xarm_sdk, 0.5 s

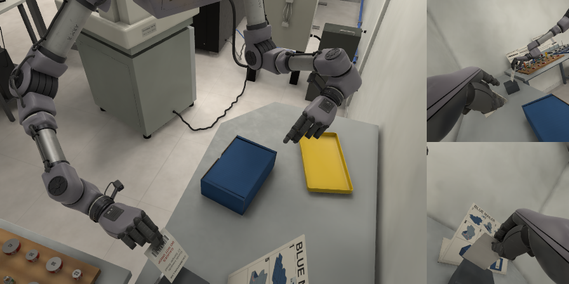R 500 -404 991, 70 29 -65, 61 24 76, 0, tips 14 41 123, 21 51 125, 5 51 125, -12 43 55, -28 40 51. L 481 58 1053, -8 -52 -85, -38 80 -46, 13, tips 17 -47 123, 25 -100 126, 5 -49 125, -11 -41 60, -27 -38 55. Base. Camera 868 -522 1695, -56 43 -71, 60 80 1
right.set_servo_cartesian([499.7, -403.7, 990.7, 130.7, -0.6, 112.0])
right.set_gripper_position(0)
right.move_thumb(14.5, 41.1, 123.3)
right.move_index(20.7, 50.6, 124.7)
right.move_middle(5.0, 51.2, 124.6)
right.move_ring(-11.8, 43.1, 55.5)
right.move_little(-27.8, 40.3, 51.3)
left.set_servo_cartesian([480.5, 58.1, 1052.7, -151.5, -15.3, -162.9])
left.set_gripper_position(112)
left.move_thumb(16.8, -46.9, 123.1)
left.move_index(25.4, -100.1, 126.2)
left.move_middle(5.0, -49.1, 124.9)
left.move_ring(-11.5, -40.9, 60.4)
left.move_little(-27.3, -38.4, 54.6)
base.move(0.0, 0.0, 0.0)

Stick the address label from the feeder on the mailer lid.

right.set_servo_cartesian([472.6, -290.7, 1002.5, 126.3, -2.6, 115.5])
right.move_thumb(18.5, 64.4, 112.9)
right.move_index(19.8, 34.0, 116.5)
right.move_middle(5.0, 42.2, 120.0)
right.move_ring(-11.8, 43.1, 55.4)
right.move_little(-27.5, 40.2, 51.8)
left.set_servo_cartesian([463.4, 55.9, 1019.9, -147.7, -15.3, -163.0])
left.set_gripper_position(116)
left.move_thumb(15.9, -46.5, 123.7)
left.move_index(25.4, -101.0, 126.2)
left.move_middle(5.0, -48.2, 124.8)
left.move_ring(-11.5, -40.9, 60.5)
left.move_little(-27.1, -38.6, 54.6)
base.move(0.1, 0.0, 0.0)
